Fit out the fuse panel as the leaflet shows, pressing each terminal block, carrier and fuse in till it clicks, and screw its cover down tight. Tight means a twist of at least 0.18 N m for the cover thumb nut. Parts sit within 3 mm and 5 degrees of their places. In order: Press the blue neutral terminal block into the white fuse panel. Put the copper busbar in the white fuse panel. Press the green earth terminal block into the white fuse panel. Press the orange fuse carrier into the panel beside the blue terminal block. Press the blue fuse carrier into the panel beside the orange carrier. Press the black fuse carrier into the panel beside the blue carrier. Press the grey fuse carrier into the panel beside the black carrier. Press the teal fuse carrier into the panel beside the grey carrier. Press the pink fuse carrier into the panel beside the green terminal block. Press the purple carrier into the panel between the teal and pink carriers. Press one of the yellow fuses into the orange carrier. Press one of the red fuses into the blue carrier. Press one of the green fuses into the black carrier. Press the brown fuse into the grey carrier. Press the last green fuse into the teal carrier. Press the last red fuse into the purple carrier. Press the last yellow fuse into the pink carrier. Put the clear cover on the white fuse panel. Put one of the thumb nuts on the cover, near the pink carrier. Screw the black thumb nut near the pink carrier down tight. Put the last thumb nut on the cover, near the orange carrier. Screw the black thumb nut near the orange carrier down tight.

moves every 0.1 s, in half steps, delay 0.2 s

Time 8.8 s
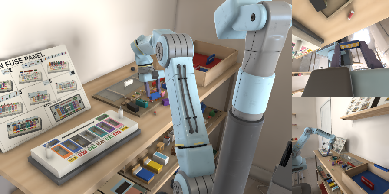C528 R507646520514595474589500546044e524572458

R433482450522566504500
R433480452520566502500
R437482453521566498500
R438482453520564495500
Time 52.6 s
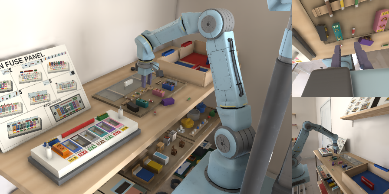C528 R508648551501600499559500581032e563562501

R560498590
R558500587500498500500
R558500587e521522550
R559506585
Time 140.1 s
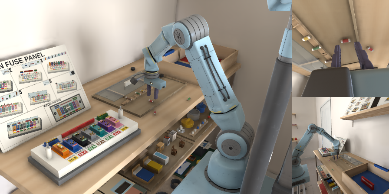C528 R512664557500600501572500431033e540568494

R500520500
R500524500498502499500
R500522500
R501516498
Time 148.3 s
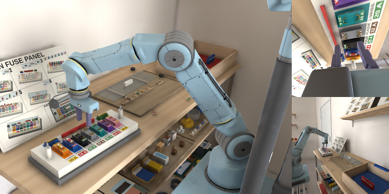C528 R451649478500600500579500438038e527571459

R545506596500498500500
R545506596
R547508599
R545508596
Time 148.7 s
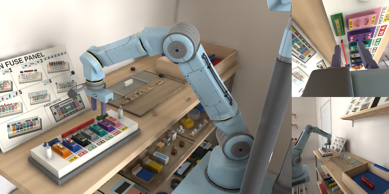C528 R461650499500600499579500439038e531568468

R545506598502498499500
R545506596
R547508599500498500500
R546508594
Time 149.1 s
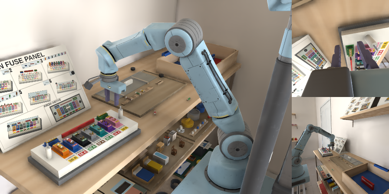C528 R470651518500600500580500440038e532568475

R545506596
R543504596
R545506598501498498500
R545508596
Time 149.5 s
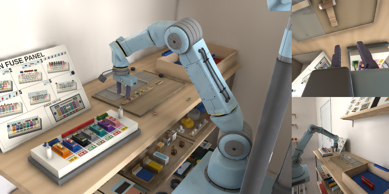C528 R480653539500600500580500441038e533570486

R544508594502498501500
R541514589
R534522576
R522532548
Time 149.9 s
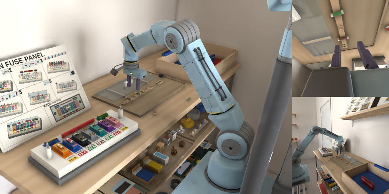C528 R491655563500600500581500442038e534575501

R510538517
R501526502
hold
hold
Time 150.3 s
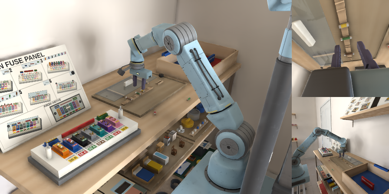C528 R495662572500600500581500442038e533579506

R501510498500498500500
R501522498500496500500
R500526500
R498522499
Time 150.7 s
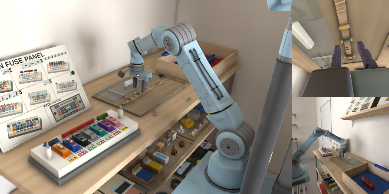C528 R495664572500600500582500443038e532579507

R501516498
hold
R502502499
R502500501500500500461
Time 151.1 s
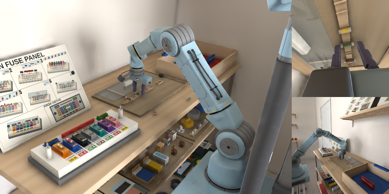C528 R495668571500600500582500443038e532580507

hold
hold
hold
hold
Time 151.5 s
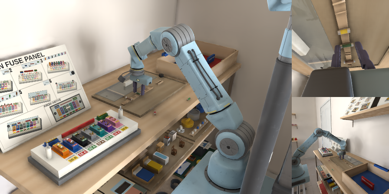C528 R496668571500600500582500443031e532580507

hold
hold
hold
R497476495
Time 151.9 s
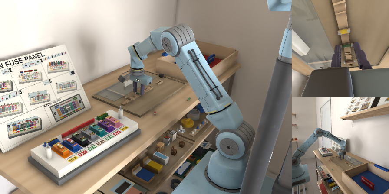C528 R496668571500600500582500443030e532580507

R494454486
R482454455
R466468424498502499500
R457478404
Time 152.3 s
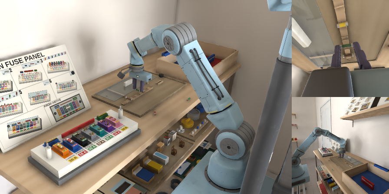C528 R494661567500600500582500443030e533576503

R457484402500502500500
R455488402
R455488402500502500500
R457488402
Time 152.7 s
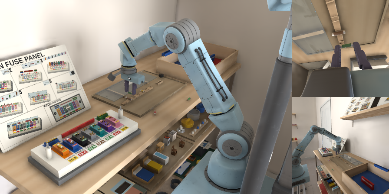C528 R484657545500600500581500442030e533571489

R456486400500502500500
R457488404
R457488402498502499500
R456488400
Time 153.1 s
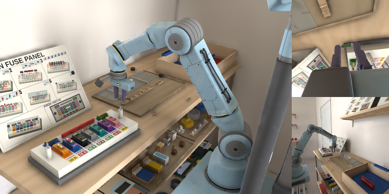C528 R474654524500600501581500441030e533568478

R455488402500502500500
R455488402
R455486402500502500500
R457488403
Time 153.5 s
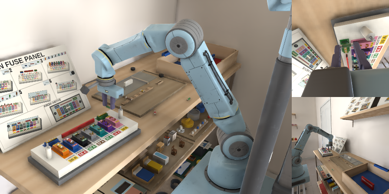C528 R465651504501600500580500440030e532568470

R456488400500502500500
R455488402
R455488402499502502500
R457496409
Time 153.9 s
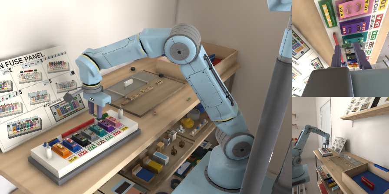C528 R456649482501600501579500438030e530569461

R463504419498502499500
R475518449
R494528484
R500526500
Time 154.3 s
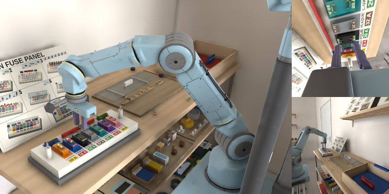C528 R447649463501600500578499437030e524574452

R500518500
R499510502
hold
hold
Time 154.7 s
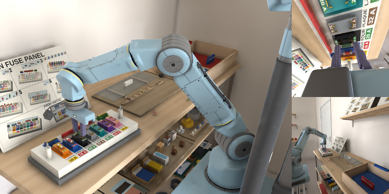C528 R447654463501600500578499437030e523575451

hold
R500500500502500501500
R500502500
R500506500
R500510500
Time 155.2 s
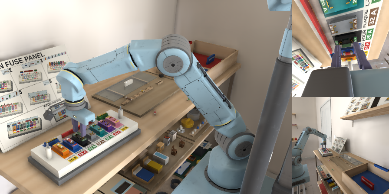C528 R447654463500600500578500437030e523575451

R500510500
R500510500
hold
hold
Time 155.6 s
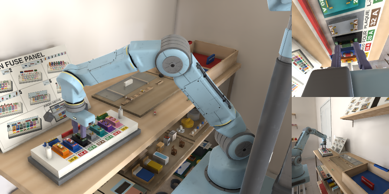C528 R447655463500600500578500437030e522575451

R500518500
R500528500
R500526500
R500522500
R500512500
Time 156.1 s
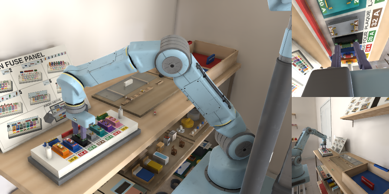C528 R447656463500600500578500437030e522575451

R500500500
R500498500
hold
hold
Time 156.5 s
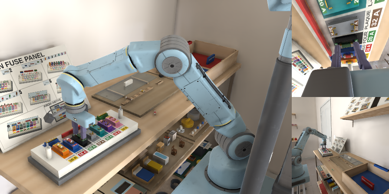C528 R447656463500600500578500437030e522575451

R498498501500500500510
R497498503500500500508
R497500503
hold
hold
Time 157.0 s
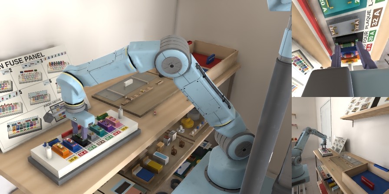C528 R446656463500600501578500437038e522576451

hold
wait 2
R502476501
R504456507500500500507
R516462540
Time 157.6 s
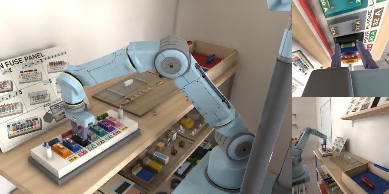C528 R446656463501600501578500437038e522576451

R529480575500498500500
R538496594
R540504594500498500500
R540508594500498500500
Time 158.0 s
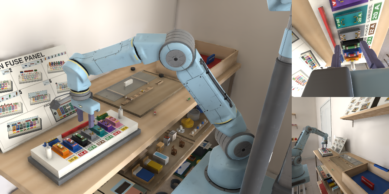C528 R452649477500600501579500438045e527571458

R541508597500498500500
R538508594500496500500
R537508596
R540506599
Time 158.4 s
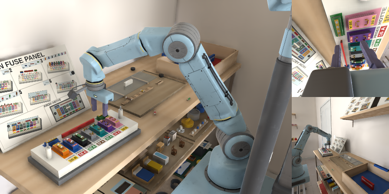C528 R460651498500600500580500440045e530569467

R539506596500498500500
R539508596
R538508594502498501500
R538506594502498501500
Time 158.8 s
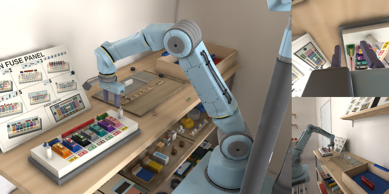C528 R469652520500600500581500441045e531569477

R539506596500498500500
R539508596500498500500
R540510594500498500500
R534516585500498500500
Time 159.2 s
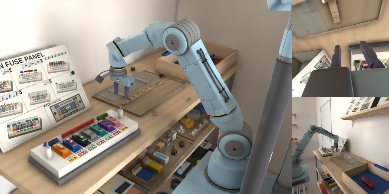C528 R478654542500600500582501443045e532571487

R529524575
R518534545
R508536517
R501524502
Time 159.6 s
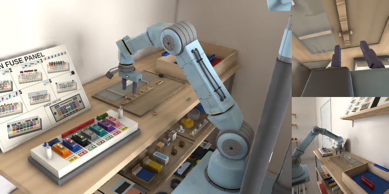C528 R484659557500600500582500443045e531575497

hold
R500500500500498500500
hold
hold
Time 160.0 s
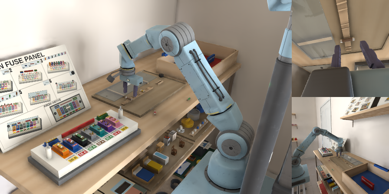C528 R484662557500600500583500444045e530576498

R498512499500502500500
R498522499
R498526499
R500522500501500498500
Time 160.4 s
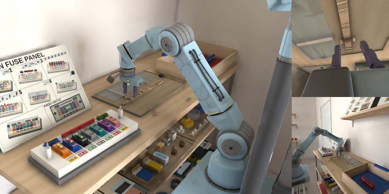C528 R484664557500600500582500443045e529577498

R502516501
R502508499
hold
hold
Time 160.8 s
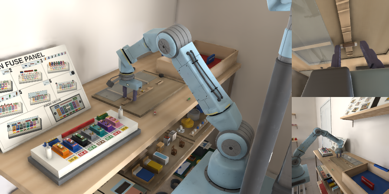C528 R484668557501600500582500443045e528578499

R500500500500500500460
R500500500500500500460
R500500500500500500460
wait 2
R500500500500500500462
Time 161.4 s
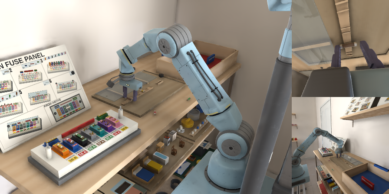C528 R484668557501600500582500443045e528578499

hold
hold
hold
hold
